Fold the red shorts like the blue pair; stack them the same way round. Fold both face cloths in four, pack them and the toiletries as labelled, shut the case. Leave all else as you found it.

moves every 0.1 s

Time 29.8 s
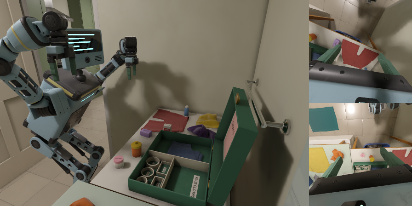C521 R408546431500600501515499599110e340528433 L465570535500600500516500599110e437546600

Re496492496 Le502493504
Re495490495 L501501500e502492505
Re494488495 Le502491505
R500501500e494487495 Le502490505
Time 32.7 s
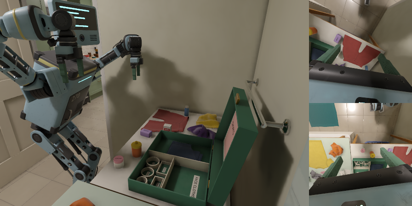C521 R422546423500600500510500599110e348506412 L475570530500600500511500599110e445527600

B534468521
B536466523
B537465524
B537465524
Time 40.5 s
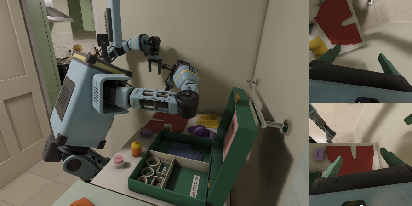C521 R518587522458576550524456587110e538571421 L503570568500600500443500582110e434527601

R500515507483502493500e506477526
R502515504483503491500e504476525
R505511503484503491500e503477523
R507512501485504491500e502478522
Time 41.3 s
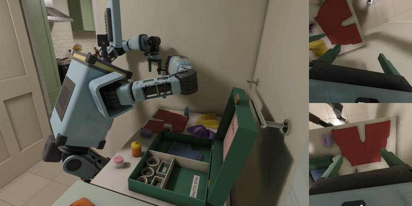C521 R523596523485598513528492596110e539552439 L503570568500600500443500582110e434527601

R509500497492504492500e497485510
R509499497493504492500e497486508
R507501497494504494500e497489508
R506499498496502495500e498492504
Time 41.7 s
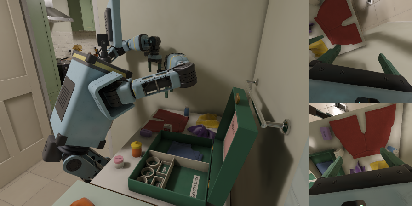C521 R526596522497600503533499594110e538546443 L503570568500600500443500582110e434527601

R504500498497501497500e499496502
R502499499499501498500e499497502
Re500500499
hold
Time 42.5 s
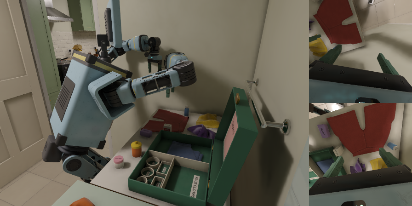C521 R530596523500600500534500594098e538545445 L503572568500600500436500577100e434527601

R516501509500500500500 L502517501500482500500
R516502508500500500494 L502516500500482500495
R515502508 L502515500500482500500
R514503508500500500494 L502516500500482500495
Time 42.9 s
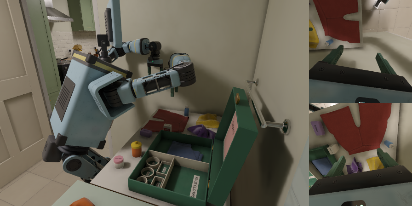C521 R536597526500600500534500594086e538546448 L504579568500600500418500557090e435529602

R514504508 L502516501500482500500e500500500
R514504507500500500494 L502516501500482500495
R514504507 L502515501500483500500
R513505507500500499494e499499507 L502516501500483500495
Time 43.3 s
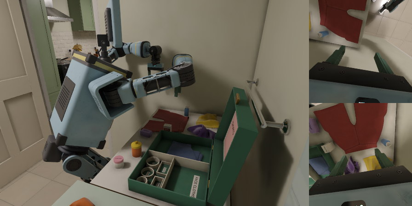C521 R542599530499600500534500594074e538548451 L505586568499600500406499533080e435530602

R513505507 L503516501500482499500
R512505506500500500494 L502516501500482499495
R511506506 L502516501500482500500
R511506506500500500494 L503516502500482500495
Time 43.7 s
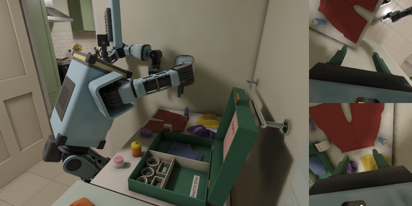C521 R547601533499600500534501594062e538548455 L506593569500600500400500505070e436531602

R511506505 L503516502500483500500
R510507505501500500494 L502516502500483500496e502500498
R509507505 L503515501500483499500
R508506504500500500494 L503515501500484499496
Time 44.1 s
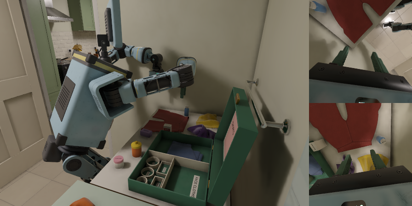C521 R552604535499600500534500594050e538550457 L507600569500600500402501479062e437532602

R508506504 L502517502500485500500
R508507504500500499497 L503517503500485500497
R507508504 L504516503501484499500
R507509504500500500497 L503515502501484499496
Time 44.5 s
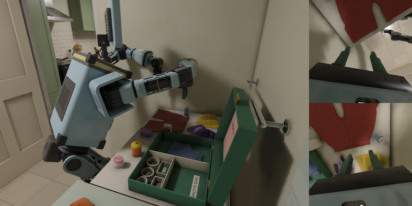C521 R555607536500600500534500594044e538552460 L508607571501600501410501456055e439534601

R507510503 L503516502500485499500
R506511503500500500497 L503517504500485499496
R506512504 L503516504501485499500
R506513503 L503516504501484499496
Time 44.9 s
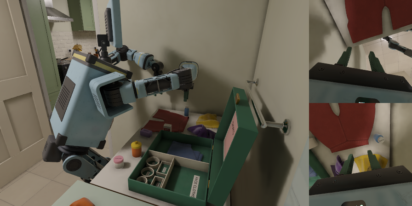C521 R558612538499600500534500594041e538555462 L509615572502600502423503437047e441536601

R505514503 L504516503500484499500e505502496
R505515503500500500495 L504516504500485500497
R505516502 L504516504501485500500
R505517502500500500497 L503517505501484499496
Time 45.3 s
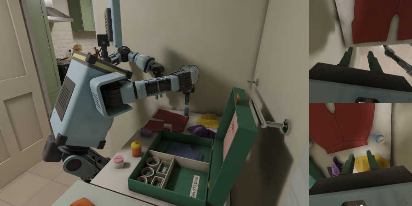C521 R560619539499600500534501594033e538559464 L511622574501600504440504420040e443538599

R504518502 L503516505500484499500
R503517502500500499497 L504516504500485499496
R503518501 L504517504501485499500
R503517501 L504515505501486499500
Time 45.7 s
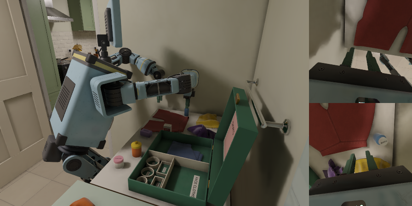C521 R561627540500600500534500594030e538563466 L513629576502600505461505408036e446542599

R502510501 L503509503500491500500
R500503500 L500503501500497500500
hold
hold
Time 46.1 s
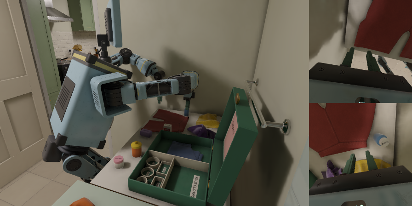C521 R561628540500600500534500594030e538564466 L513631576502600505466505406036e447543598

hold
hold
R501513503 L502511503
R502526506 L503521506
R502530507 L503525507499500501500
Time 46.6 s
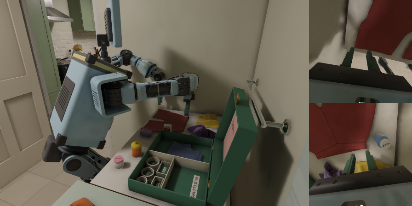C521 R562634541500600500534500594030e538567468 L513635578502600505465505406036e448546599

R502526506 L503522507
R501522503 L501519505499500500500e501519506
R500518502e498507505 L500516503e500517506
R500516501 L500514501
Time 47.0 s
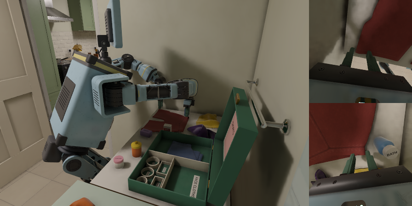C521 R562644543500600499534501594030e537573471 L514644580501600503465503406036e449554600

R500512501 L501511500
R500514499 L500513500
R501510500 L500510500
R500508500 L500508500
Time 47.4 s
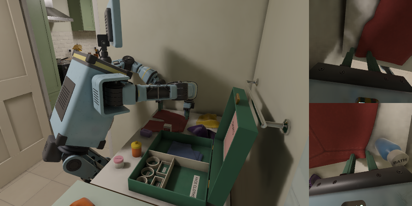C521 R562649543500600500534500594030e536575473 L514649580501600503465504406036e449557600

R499506500 L500506500
R500504500 L500504500
hold
hold
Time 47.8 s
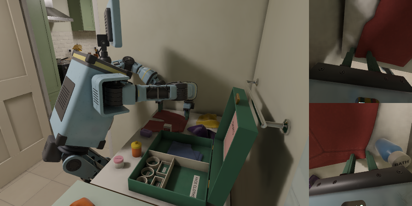C521 R562650543500600500534500594030e536576473 L514650580501600503465504406036e450558600

R500504500500500500496 L500502500500500500496
hold
hold
hold
L500502501500500500497
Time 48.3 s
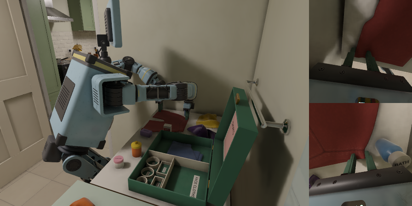C521 R562650543500600499534501594027e536576473 L514650580501600503465504406032e450558600

L500502501500500500496
R500504500501500500496 L500501501500500500497
hold
R500503500
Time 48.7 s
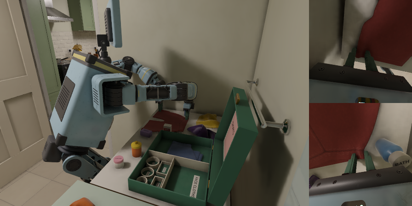C521 R562650543500600500534500594023e536576472 L514650580502600503465503406026e450558600

hold
R500503501500500500496 L500501500500500501496
hold
hold
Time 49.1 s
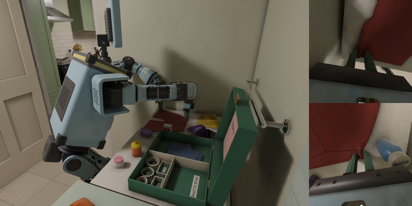C521 R562650543500600500534500594019e536576473 L514650580501600503465503406023e450558600

hold
R500503500500501500496 L500501501500500500495
hold
hold
L501501500
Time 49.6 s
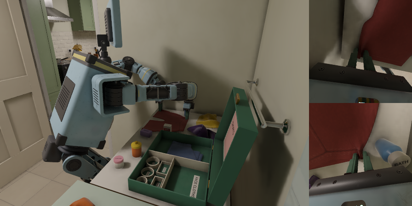C521 R562650543500600500535500594016e536576473 L514650580501600503465503406018e450558600

R500503500500500500495 L501501500501500500496
hold
hold
hold
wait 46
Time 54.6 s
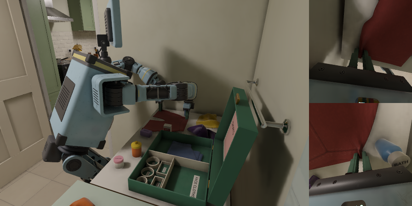C521 R562650543500600500535500594012e536576473 L514650580501600504465504406014e450558600

R500503500500500500497 L500501501500500500496
hold
L500501500500500500497
hold
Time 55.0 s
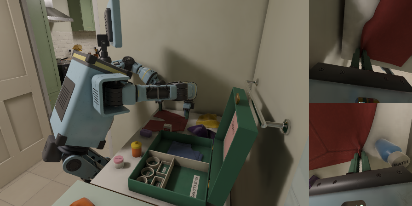C521 R562650543500600500535500594008e536576473 L514650580501600503465504406008e450558600

R501503499500500500497
hold
L500501500500500500497
L500501500500500500506
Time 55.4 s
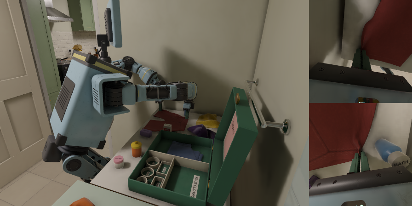C521 R562650543500600500535500594005e536576473 L514650580501600503465504406004e450558600

L500502501500500500495
R501503500500500500490
hold
hold
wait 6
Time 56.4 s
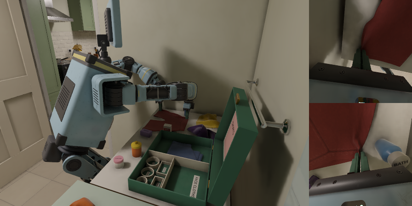C521 R562650543500600500534500594005e536576473 L514650580501600503466504406003e450558600

R500494498 L500487499
R500485497 L499472497
R499480496501500500500 L498465494
R498481495502500499500 L496467491
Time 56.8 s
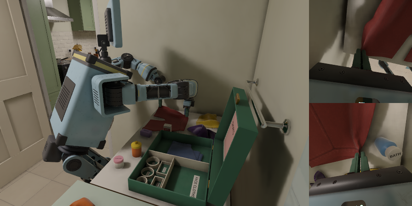C521 R562644542500600501534499594005e537573470 L514639578502600503465504406003e448552601

R498482493502500499500 L495468488
R497482491503500499500 L494470485501500500500
R496483490503500499500 L493472481e497477493
R495484488503500499500 L492473478e497478492
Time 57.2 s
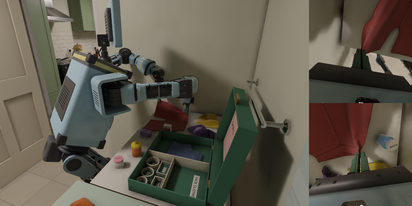C521 R560636538502600505534494594005e539568462 L511626571502600505466505406003e446542599

R494486487504500499500 L491475477501500500500e498480491
R495488485505500499500 L491478475e498481490
R495488484505500498500 L490479472501500500500
R494490484505500498500 L489483470501500500500
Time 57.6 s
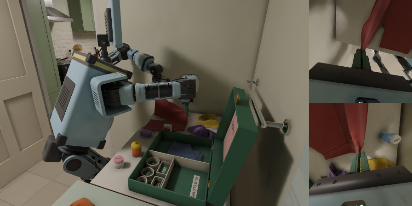C521 R558630531505599513534487593005e541565450 L507616559502600506466507406003e445533595

R493491483505500499500 L488486469501500500500
R493493482505500499500 L488489468501500500500
R493495482506500498500e498496469 L488491467
R492496482506500498500 L488494466501500500500
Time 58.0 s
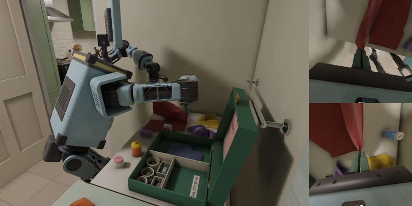C521 R555628523507597521533478592005e541563437 L501611545503600508466508406003e446528588

R492498481506500498500 L488498466501500499500
R493501481506500498500 L487502466501500499500
R493503482506500498500 L488505467501500500500
R493504483505500498500 L489507470501500500500
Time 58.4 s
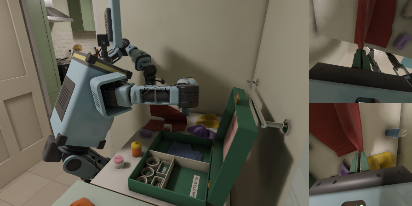C521 R552628515510595530533469589005e539564424 L496612530503599510466510407003e449525580

R496503489503500499500 L493505482
L497501494
hold
hold
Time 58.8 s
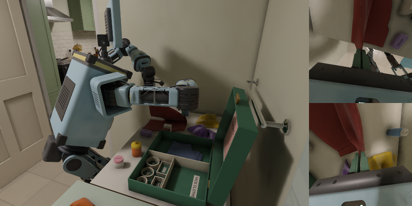C521 R551629514511594531532467589005e537565420 L495613527504599510466510407003e450524576

hold
hold
hold
hold
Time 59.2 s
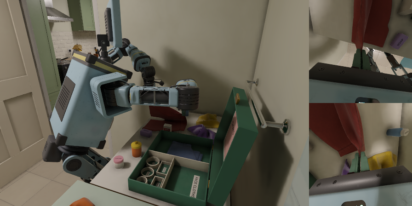C521 R552628514511594531532467589005e537565420 L495613527504599510466510407003e450524577

Le501503502
Le504515512
Le507525517
Le508529517
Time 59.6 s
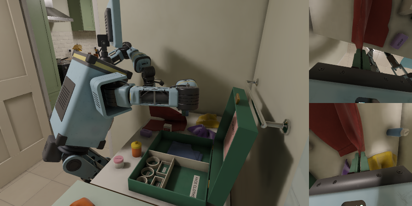C521 R552629514511594531532467589005e537565420 L495613527504599510466510407003e452530581

Le507529516
Le507531514
L500501501e507532511
R500500500 Le506533510
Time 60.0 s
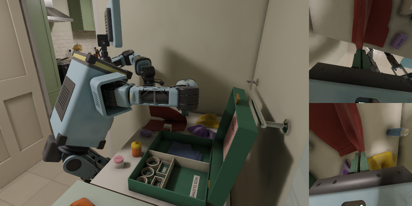C521 R552629514511594531532467589005e537565420 L495613527504599510466510407003e455544587

Le506534508
R500500498 L499501497e506532503
R499502493503501499500 L496506485501500500500e509521492
R498505487505501498500 L492511474
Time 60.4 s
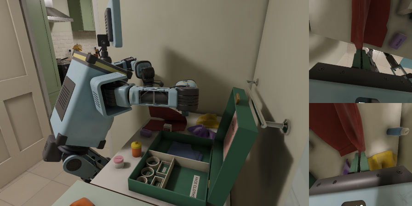C521 R551629512512594533533465588005e537565418 L494615523504599510466511407003e458556588

R496508484505500498500 L490515470502500499500
R495510485505500498500 L490519472
R495512487504500498500 L491522476
R496513489504500499500 L492524479500500500500
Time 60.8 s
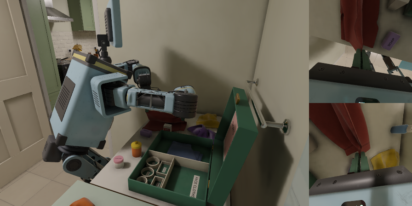C521 R549634505514591540531458585005e533568408 L490624511505599512466513407003e463560579

R497514490504500499500 L493527481501500500500
R497516491503500499500 L494528483e507522484
R497517492502500499500 L495530487e505524487
R498517495502500499500 L496531491
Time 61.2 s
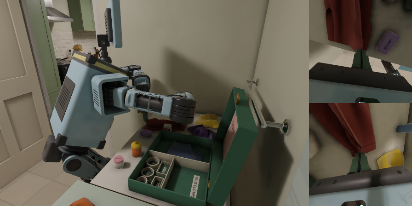C521 R548641501515589543531454583005e531572403 L487636505505599513466514407003e466568572

R499517497 L497531493
R500517497 L498529496
R501510499 L500518499
R500503500
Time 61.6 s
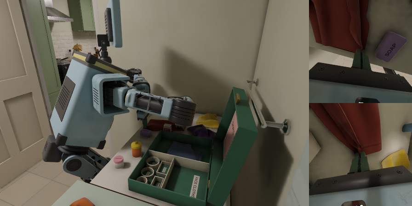C521 R548646501515588544531453583005e530574403 L487646503505599513466514407003e466575570

hold
hold
hold
R501500501 L501500503
R501501502 L502501507
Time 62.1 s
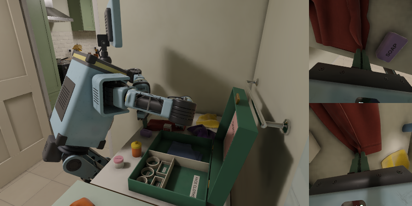C521 R548646501515589544531453583005e530574403 L487646504505599513466513407003e466575570

R501501502 L502501508
R501501502 L502501507
L501501505
R501500501500500500510 L501500503501500500510
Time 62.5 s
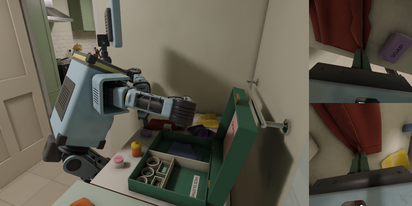C521 R548647501515589544531454583006e531574404 L488647507505599513466513407003e465575572

R500500501500500500504 L501500502501500500507
R500500500
Re500497499
hold
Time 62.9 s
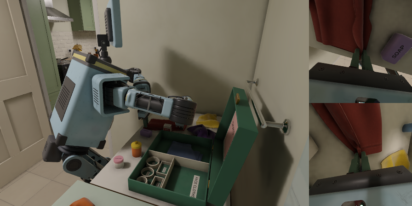C521 R548647501516589544531453583007e531574404 L488647507505599513466514407009e465575572

hold
hold
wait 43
R500500500500500500508 L500500500500500500508
hold
